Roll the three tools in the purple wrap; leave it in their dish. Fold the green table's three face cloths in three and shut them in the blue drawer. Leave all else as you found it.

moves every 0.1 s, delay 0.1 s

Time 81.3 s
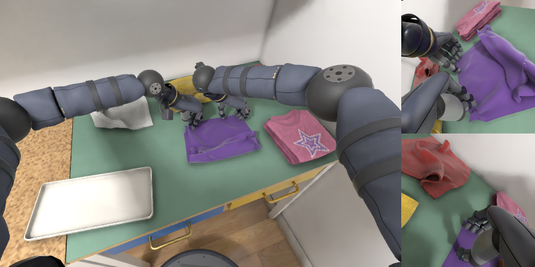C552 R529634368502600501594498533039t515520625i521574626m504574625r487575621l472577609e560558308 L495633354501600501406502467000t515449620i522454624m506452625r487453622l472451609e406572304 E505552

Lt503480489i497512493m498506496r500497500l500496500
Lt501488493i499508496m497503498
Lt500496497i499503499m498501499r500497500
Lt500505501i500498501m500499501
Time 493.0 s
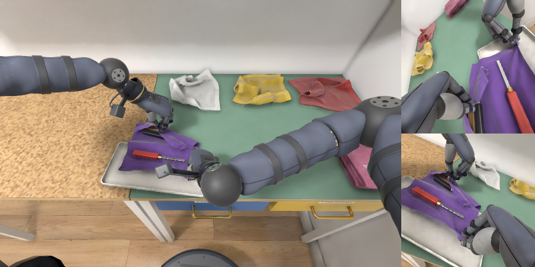C552 R494630305470595501505500600000t514540625i521550625m504548626r487547622l472549609e583570303 L470624345489599500402489484000t513459626i517448626m503451626r488453622l472451610e394545297 E505552

L500493510501485497500e498492497
L501494511502485497500e501489499
L502495511502486497500
L501497511502486497500e501497500
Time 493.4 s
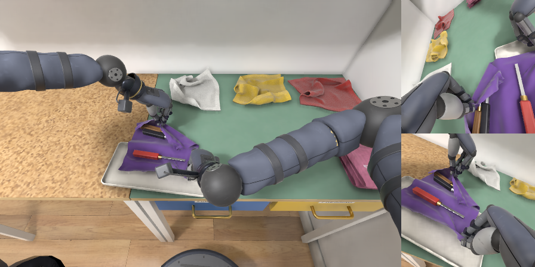C552 R494630305470595501505500600000t514540625i521550625m504548626r487547622l472549609e584570303 L470622349493600500408494462000t513459626i517448626m503452626r488453622l472451610e394542296 E505552

L500499512501485497500e500501500
L500501512501485498500e501501501
L501503512501485498500e502501502
L502505512501485498500e504504504
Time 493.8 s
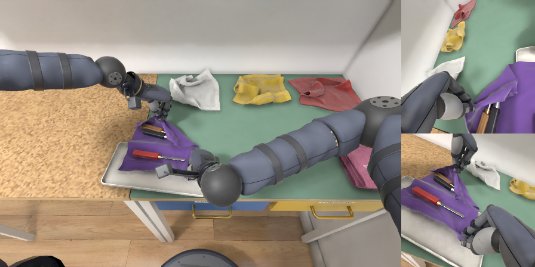C552 R494630305470595501505500600000t514540625i521550625m504548626r487547622l472549609e584570303 L470622355497600500418498443000t514459626i517448626m504452626r488453622l472451610e394542296 E505552

L502506512501484498500e507503506
L502507512500484498500
L502507512500485498500
L501509510501485499500
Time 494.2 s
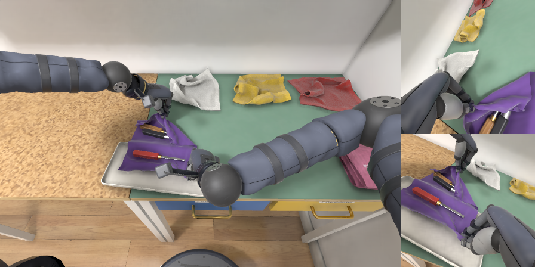C552 R494630305470595501505500600000t514540625i521550625m504548626r487547622l472549609e584570303 L471624360500600500433500425000t514459626i517448626m504452626r488453622l472451610e397543299 E505552

L501510509501485500500
L501511508500485500500
L502512508500485500500
L502513507500486500500
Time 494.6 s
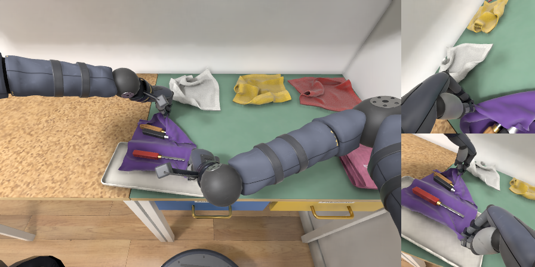C552 R494630305470595501505500600000t514540625i521550625m504548626r487547622l472549609e584570303 L472628364500600501449501414000t514459626i517448626m504453626r488453622l472451610e399546301 E505552

L501508504501492500500
hold
L500500500500500500500
hold
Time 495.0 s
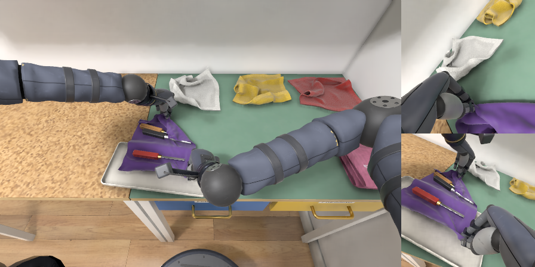C552 R494630305470595501505500600000t514540625i521550625m504548626r487547622l472549609e584570303 L472632366500600501461501408000t514460626i517448626m504453626r488453622l472451610e401550302 E505552

hold
hold
hold
hold
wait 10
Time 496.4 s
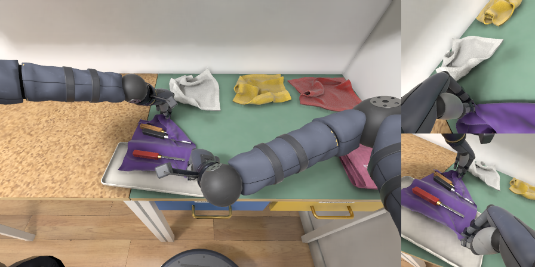C552 R494630305470595501505500600000t514540625i521550625m504548626r487547622l472549609e584570303 L472632366500600501461501408000t514459626i517448626m504454625r488453622l472451610e401550302 E505552

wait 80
L499502501500499500500
L498504502500498500500
L498505503500497500500
L499505503
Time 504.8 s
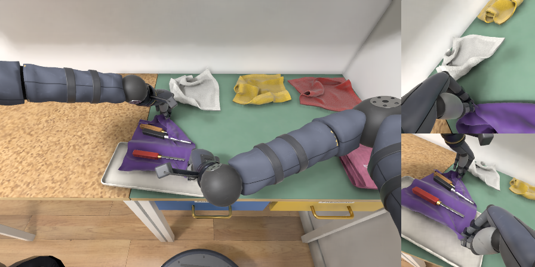C552 R494630305470595501505500600000t514540625i521550625m504548626r487547622l472549609e584570303 L471634366500600501463501407000t514459626i517448626m504454625r488453622l472451610e401551303 E505552

L499503502500499500500
hold
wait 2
Lt502476491i503516494m501504498
Lt501488495i504507497m500497499r499494500l499495500
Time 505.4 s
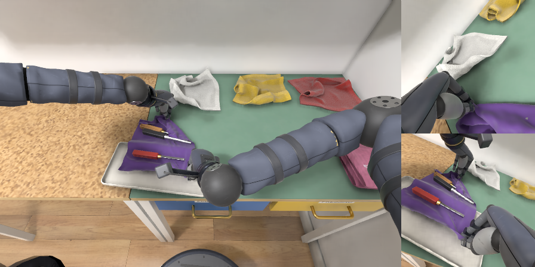C552 R494630305470595501505500600000t514540625i521550625m504548626r487547622l472549609e584570303 L471634367500600501464501407000t515459626i517448626m504454625r488453622l472451610e402551303 E505552

Lt499504498i502493500m500485501r499483502l498487501
Lt498513499i499487500m500482501r500483500l499480501
Lt498515499i499485500m500485500l501487500
Lt499510500i500492499m500493500l502495499
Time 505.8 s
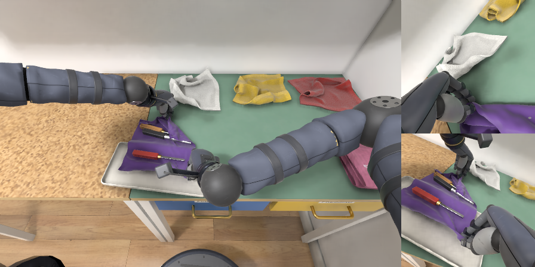C552 R494630305470595501505500600000t514540625i521550625m504548626r487547622l472549609e584570303 L471634367500600501464501407013t515466624i521438626m504438626r487437622l471434611e402551303 E505552

Lt500503500i500499499m500498500l501499499
hold
hold
hold
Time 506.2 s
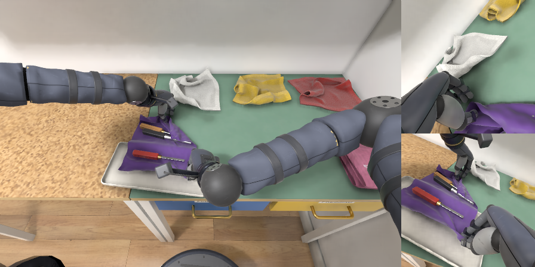C552 R494630305470595501505500600000t514540625i521550625m504548626r487547622l472549609e584570303 L471634367500600501464501407022t515472624i521434625m504434625r487434622l473432610e402551303 E505552

hold
hold
hold
hold
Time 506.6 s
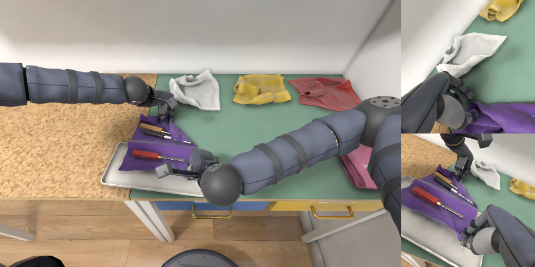C552 R494630305470595501505500600000t514540625i521550625m504548626r487547622l472549609e584570303 L471634367500600501464501407022t515472624i521435625m504434625r487434622l473432610e402551303 E505552

L500491501500499500500t500507500i500493500m500493500r500493500l500494500
L500482502t500512500i500488500m500488500r500489500l500488500e500487499
L500480502500499500500r500490500
L499484500500499500500
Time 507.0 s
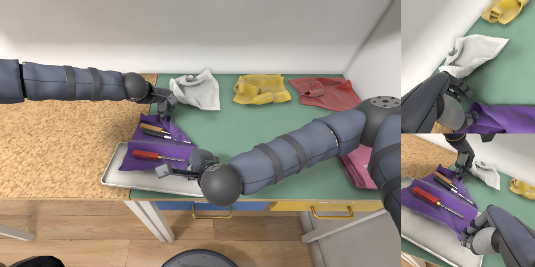C552 R494630305470595501505500600000t514540625i521550625m504548626r487547622l472549609e584570303 L471629368500600501465501406040t515480624i521426625m504426625r487426622l473423610e401547302 E505552

L497487493500498500500
L495488486500497500500
L493490478500497500500
L491493472500498500500
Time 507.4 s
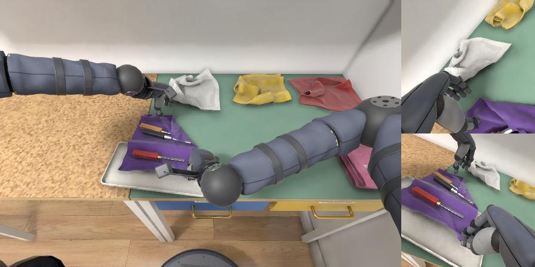C553 R494630305470595501505500600000t514540625i521550625m504548626r487547622l472549609e584570302 L470624365500600501468501405046t515484624i521423625m504423625r487423622l473420610e399545300 E505552

L492498473e484498487
L493503478500499500500e488500490
L493509481e490504492
L494512483499500500500
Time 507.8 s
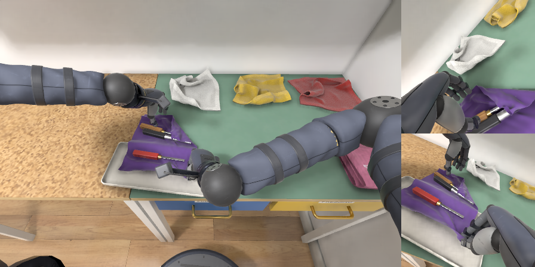C552 R494630305470595501505500600000t514540625i521550625m504548626r487547622l472549609e584570303 L466624353500600502470502405046t515484624i521423625m504423625r487423622l473420610e391546294 E505552

L497508490
L499503497
hold
hold
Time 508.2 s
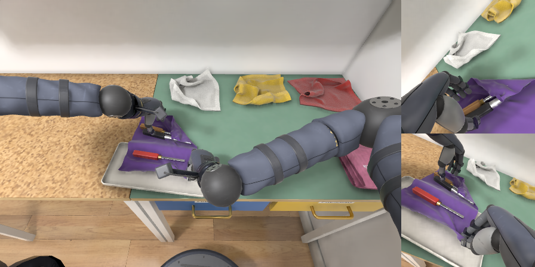C552 R494630305470595501505500600000t514540625i521550625m504548626r487547622l472549609e584570303 L465627349501600501470501405046t515484624i521423625m504423625r487423622l473420610e390547293 E505552

hold
L500506500
L499513500
L499515499
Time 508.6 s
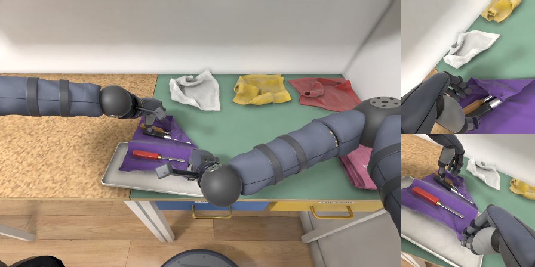C552 R494630305470595501505500600000t514540625i521550625m504548626r487547622l472549609e584570303 L465629349500600501470501405046t515484624i521423625m504423625r487423622l473420610e390549294 E505552

L500512499
L500509500
L500507500
L500506500
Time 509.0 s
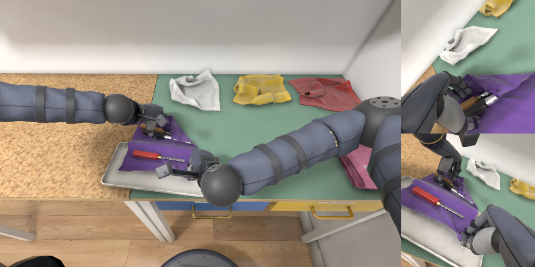C552 R494630305470595501505500600000t514540625i521550625m504548626r487547622l472549609e584570303 L464634349500600501470501405046t515484624i521423625m504423625r487423622l473420610e390552294 E505552

L500505500
hold
hold
hold
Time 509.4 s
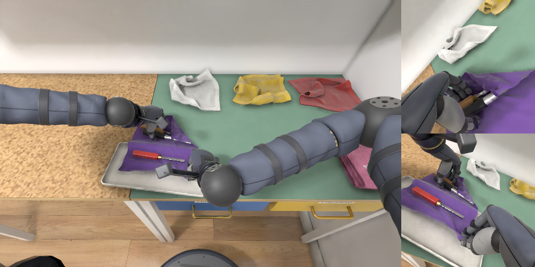C552 R494630305470595501505500600000t514540625i521550625m504548626r487547622l472549609e584570303 L465636349500600501470501405046t515484624i521423625m504423625r487423622l473420610e390553294 E505552

Lt500494500i500505500m500505500r500506500l500503500
hold
Lt500495500i500505500m500505500r500506500l500503500
Lt500496500i500504500m500505500r500506500l500503500
Lt500496500i500504500m500505500r500506500l500504500
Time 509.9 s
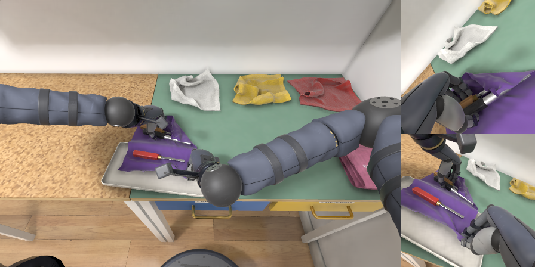C552 R494630305470595501505500600000t514540625i521550625m504548626r487547622l472549609e584570303 L465635349500600501470501405034t515478624i521429625m504429625r487430622l473424610e390553294 E505552

Lt500501500i500505500m500505500r500501500l500504500
Lt500497500i500501500m500501500r500502499l500507500
Lt500487497i500504499m500502499r500503499l500506500
Lt502475494i500511497m500506498l500506500
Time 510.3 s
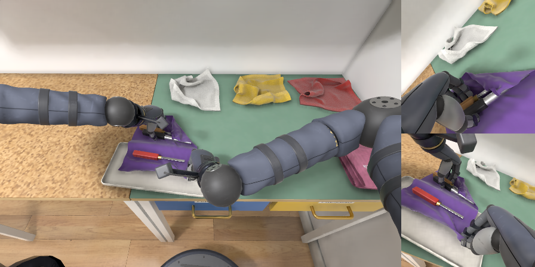C552 R494630305470595501505500600000t514540625i521550625m504548626r487547622l472549609e584570303 L464635349500600501470501405032t515478625i521431625m504431626r487432622l473431610e390552294 E505552

Lt502469490i500515496m500508497r501504499
hold
Lm501509497
hold
hold
Lm500509497r500504499
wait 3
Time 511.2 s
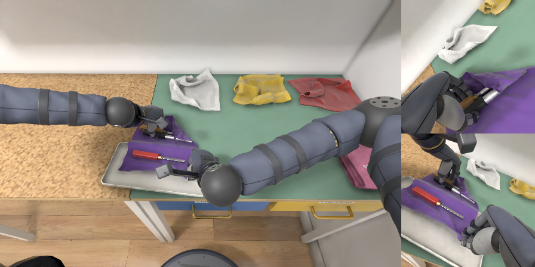C552 R494630305470595501505500600000t514540625i521550625m504548626r487547622l472549609e584570303 L464635349500600501470501405030t516476624i521431625m504431625r487432622l473434610e390553294 E505552

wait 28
Li499516495
hold
hold
Li499516496
hold
hold
hold
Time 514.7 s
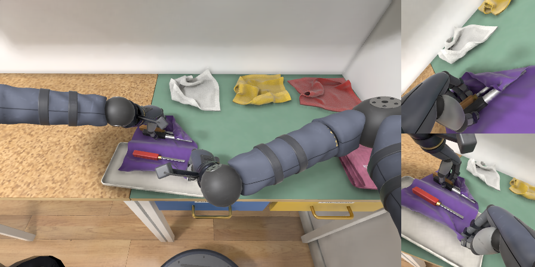C552 R494630305470595501505500600000t514540625i521550625m504548626r487547622l472549609e584570302 L465635349500600501470501405030t516476624i521430626m504431625r487432622l473434610e390553294 E505552

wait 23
Li500516495
hold
hold
hold
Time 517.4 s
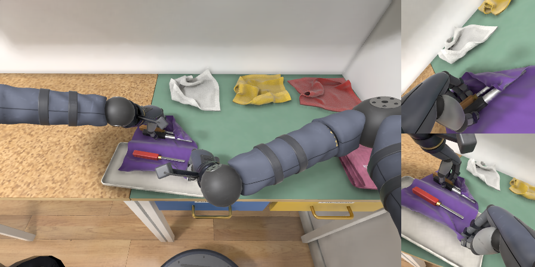C552 R494630305470595501505500600000t514540625i521550625m504548626r487547622l472549609e584570303 L464635349500600501470501405030t516476624i521430625m504431625r487432622l473434610e390553294 E505552

Lt501472490
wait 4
Lt500472491
hold
R500500500500498501500 L500499500
R500500500500494502500 L498497500
R501500500500491503500 L496494500
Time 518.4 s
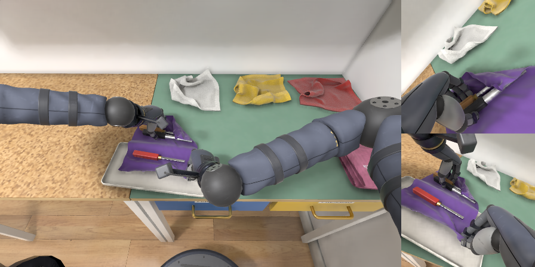C553 R494630305469595501503500600000t514540625i521550625m504548626r487547622l472549609e585570302 L464635349500600501470501405030t516476624i521430625m504431625r487432622l473434610e390552294 E505552

R502499500500490503500 L496492499
R501499500500489503500 L495492499
R500499501499488504500 L493491498500499500500
R501499501499487505500 L492490496e494492493
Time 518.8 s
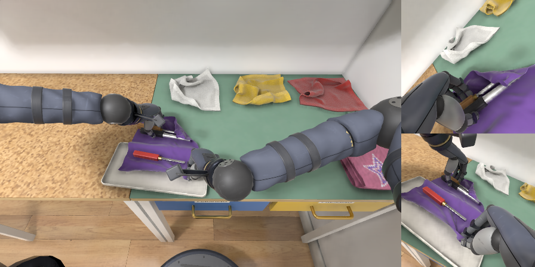C552 R494630305465594495487500599000t514540625i521550625m504548626r487547622l472549609e593568300 L462632349500600501470501405030t516476624i521431625m504431625r487432622l473434610e388551292 E505552

R501499501499487505500 L492489494500498500500
R501499501499487504500 L493489492500498500500
R501499501499489503500 L496491490500498500500t501471491
R500500501499490503500 L499493489500497500500
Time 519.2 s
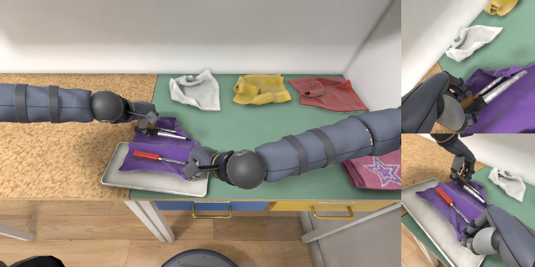C552 R494629305461591486468501595000t514540625i521550625m504548626r487547622l472549609e599564297 L459628346500600501473501404030t516476624i521431625m504431625r487432622l473434610e385548288 E505552

R500500501499491503500 L501495486500497500500
R501500500499491503500 L502495482500497500500
R501500500499491502500 L502496479500497500500
R500500500499492502500 L502497481500497500500
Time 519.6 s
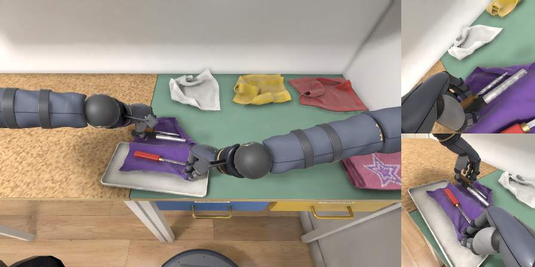C553 R494629305460589479455500589000t514540625i521550625m504548626r487547622l472549609e602561295 L459626339500600502477502403030t516476624i521431625m504431625r487432622l473434610e383549286 E505552

L501499490
hold
L500500500
R500499500
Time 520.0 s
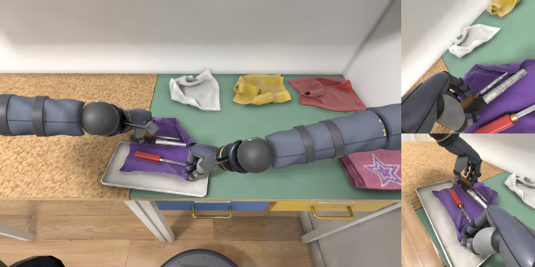C552 R494629305460588476450500587000t514540625i521550625m504548626r487547622l472549609e602560295 L460625336500600502479502402030t516476624i521431625m504431625r487432622l473434610e382549285 E505552

hold
hold
hold
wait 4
R500501500 L500500500e501496501
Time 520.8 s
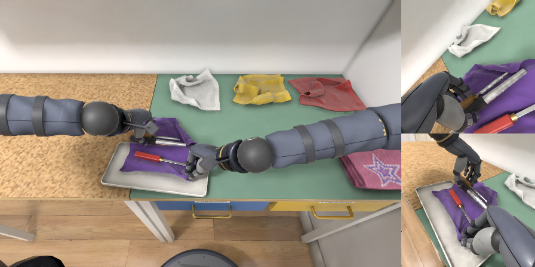C552 R494629305460588477450500587000t514540625i521550625m504548626r487547622l472549609e602560295 L460625336500600501479501402030t516476624i521431625m504431625r487432622l473434610e382549285 E505552

Re499499500 Lt501471490e502494502
Re499498500 Le502494503
Re499498499 Le502493503
Re499498499 Le503492504
